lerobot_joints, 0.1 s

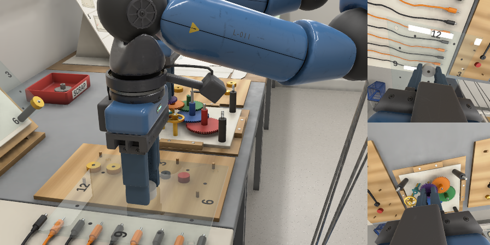R joints -25 16 83 0 -99 26, 490 -21 85, 0 0 -100, -1 -100 0, 13. L joints 34 6 104 0 -110 -34, 400 428 127, 0 0 -100, 0 -100 0, 33. Torso joints 831. Base. Camera 232 913 440, 21 -89 -40, -97 -22 -1
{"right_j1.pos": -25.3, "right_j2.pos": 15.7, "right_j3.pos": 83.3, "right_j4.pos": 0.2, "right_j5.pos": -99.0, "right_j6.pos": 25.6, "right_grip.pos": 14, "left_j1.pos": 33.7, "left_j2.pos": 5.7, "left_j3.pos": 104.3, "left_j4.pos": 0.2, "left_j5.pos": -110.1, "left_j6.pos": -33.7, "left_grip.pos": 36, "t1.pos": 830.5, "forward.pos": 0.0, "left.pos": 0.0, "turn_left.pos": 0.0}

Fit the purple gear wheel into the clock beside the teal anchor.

{"right_j1.pos": -25.3, "right_j2.pos": 15.8, "right_j3.pos": 81.5, "right_j4.pos": 0.1, "right_j5.pos": -97.3, "right_j6.pos": 25.6, "right_grip.pos": 0, "left_j1.pos": 33.7, "left_j2.pos": 5.7, "left_j3.pos": 104.4, "left_j4.pos": 0.2, "left_j5.pos": -110.2, "left_j6.pos": -33.7, "left_grip.pos": 0, "t1.pos": 830.6, "forward.pos": 0.1, "left.pos": 0.0, "turn_left.pos": 0.0}
